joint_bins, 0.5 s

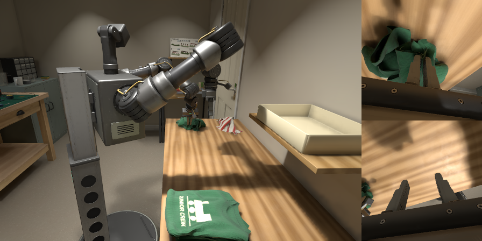R joints 132 27 -115 115 -71 27 34, 483 -202 265, 8 -1 -100, -63 -78 -4, 50. L joints 106 0 -133 81 -68 8 -131, 608 165 57, 19 33 -93, -87 49 0, 8. Torso joints 679. Base. Camera -172 -943 566, 51 79 -34, 85 -53 2

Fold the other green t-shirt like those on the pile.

128 128 128 128 128 128 128 117 128 128 128 128 128 128 128 4 128 128 128 128
